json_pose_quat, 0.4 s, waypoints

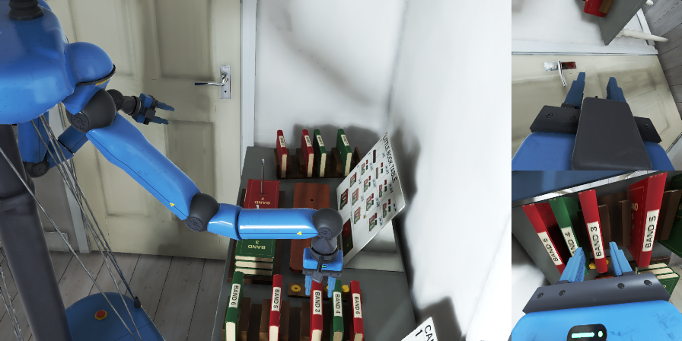R 451 -663 170, 0 0 -100, -76 65 0, 46. L 482 231 268, 86 0 -50, -50 1 -86, 43. Base. Camera -256 -1354 1209, 48 67 -57, 82 -58 2
{"right": {"position": [0.451, -0.663, 0.170], "rotation": [0.001, 0.420, -0.907, -0.002], "gripper": 0.046}, "left": {"position": [0.482, 0.231, 0.268], "rotation": [0.355, -0.611, 0.614, -0.350], "gripper": 0.043}, "base": [0.000, 0.000, 0.000]}

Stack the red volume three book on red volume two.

{"right": {"position": [0.451, -0.664, 0.111], "rotation": [0.001, 0.421, -0.907, 0.001]}}
